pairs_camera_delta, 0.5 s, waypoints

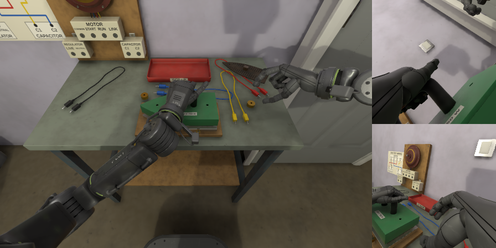R 196 -83 447, -63 42 65, -32 -91 27, 38, tips 13 15 104, 20 64 105, 5 65 105, -8 34 56, -18 32 50. L 12 -97 536, 21 -25 95, -25 92 29, 0, tips 56 -80 66, 18 -41 63, 4 -39 60, -10 -37 57, -24 -38 54. Base. Head 0 52. Camera 453, 0 -61 -79

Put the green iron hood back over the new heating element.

R: position x=+0 y=+0 z=+0 rotation rx=+0.0 ry=+0.0 rz=+0.0 grip=+1 thumb thumb_x=+0 thumb_y=+0 thumb_z=+0 index index_x=+0 index_y=+0 index_z=+0 middle middle_x=+0 middle_y=+0 middle_z=+0 little little_x=+0 little_y=+0 little_z=+0 | L: position x=+0 y=+7 z=+9 rotation rx=-0.5 ry=+0.2 rz=+0.3 thumb thumb_x=-2 thumb_y=-1 thumb_z=+0 index index_x=+0 index_y=+0 index_z=-4 middle middle_x=+0 middle_y=-1 middle_z=-4 ring ring_x=+0 ring_y=-1 ring_z=-3 little little_x=+0 little_y=-1 little_z=-1 | base forward=+0 left=+0 turn_left=+0.0 | head pan=-0.2 tilt=-0.1
